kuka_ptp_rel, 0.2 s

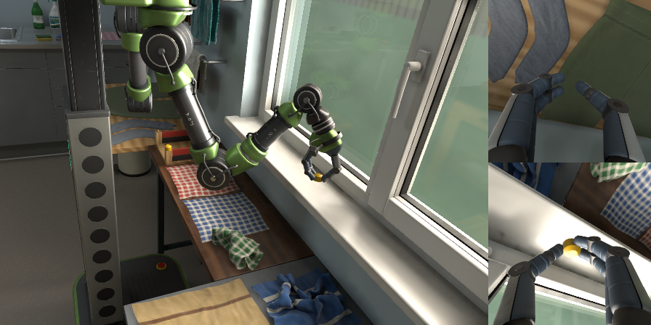R joints 27 17 126 -16 -105 -160, 474 -447 274, 5 2 -100, -57 82 -1, 16, tips 0 -16 143, 12 15 145, -12 20 146. L joints 75 13 111 -16 -87 -160, 178 702 172, 0 0 -100, -17 98 0, 16, tips 0 17 146, 12 -15 146, -12 -15 146. Torso joints 629. Base. Camera -176 -1207 822, 41 78 -48, 91 -41 10

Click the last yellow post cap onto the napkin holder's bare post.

R: PTP_REL {A1 -6.44, A2 -2.79, A3 3.35, A4 -2.14, A5 -0.51, A6 0.77}
R: GRIP(1.6)
R: SET_thumb({thumb_x 0.0, thumb_y -3.5, thumb_z 2.7})
R: SET_index({index_x 0.0, index_y 1.8, index_z 2.0})
R: SET_middle({middle_x 0.0, middle_y 1.0, middle_z 1.0})
L: GRIP(15.7)
